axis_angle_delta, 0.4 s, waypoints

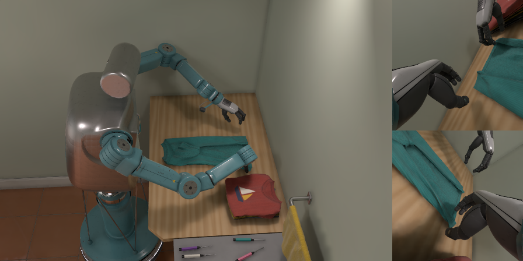R 638 -88 815, 17 0 -98, 24 97 4, 51, tips 15 14 124, 21 80 125, 4 80 125. L 625 150 872, 31 1 -95, -82 50 -27, 43, tips 15 -18 124, 21 -76 126, 4 -76 125. Base. Camera 221 -1229 2220, 11 70 -71, 99 -14 2

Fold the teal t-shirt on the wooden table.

right position: 0.7 0.2 -2.6; rotation: -0.15 -0.21 0.97 0.3; gripper: 5.2; thumb: 0.0 -0.1 0.0; index: 0.0 0.1 0.0; middle: 0.0 0.0 0.0
left position: 0.0 0.0 0.0; gripper: 4.3; thumb: 0.0 -0.1 0.0; index: 0.0 0.1 0.0; middle: 0.0 0.0 0.0
